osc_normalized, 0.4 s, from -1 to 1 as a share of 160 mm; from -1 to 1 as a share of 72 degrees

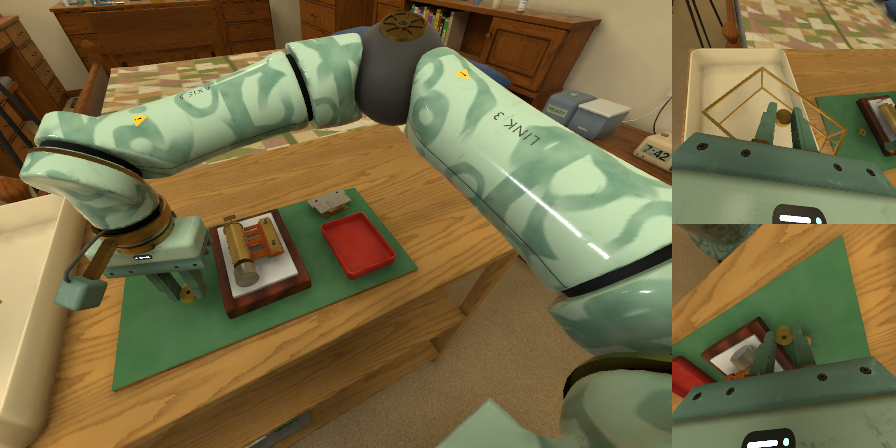R 492 33 884, 0 -1 -100, 40 92 -1, 24. L 608 325 993, 74 -36 -57, -44 -90 0, 21. Base. Head -31 45. Camera 204 -41 1227, 60 -37 -71, -52 -86 0

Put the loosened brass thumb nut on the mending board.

[-0.014, 0.068, -0.278, 0.000, 0.001, -0.082, 0.76, 0.000, 0.000, 0.000, 0.000, 0.000, 0.000, 1.00, 0.000, 0.000, 0.000, 0.000, 0.000]
